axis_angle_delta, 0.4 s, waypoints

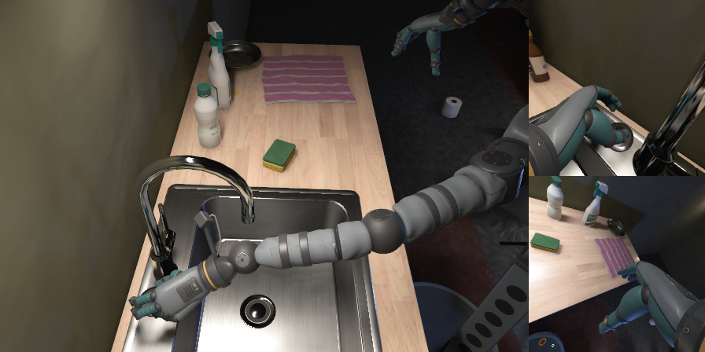R 380 46 459, 0 0 -100, 100 0 0, 96, tips 15 -12 123, 21 106 124, 4 106 125, -13 107 122, -28 104 102. L 367 827 227, 64 35 -68, 28 -94 -21, 45, tips 15 -17 124, 24 -77 125, 7 -77 125, -10 -40 66, -21 -39 60. Camera -89 901 987, 54 -44 -72, -63 -78 0

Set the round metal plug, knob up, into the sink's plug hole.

right position: 0.0 0.0 0.0; rotation: 0.84 -0.42 -0.34 0.1
left position: 0.4 -0.8 -3.0; rotation: -0.22 0.69 -0.69 0.1; gripper: 3.2; thumb: 0.0 -0.7 0.0; index: 0.0 0.8 0.0; middle: 0.0 0.8 0.0; ring: 0.0 0.0 0.0; little: 0.0 0.0 0.0
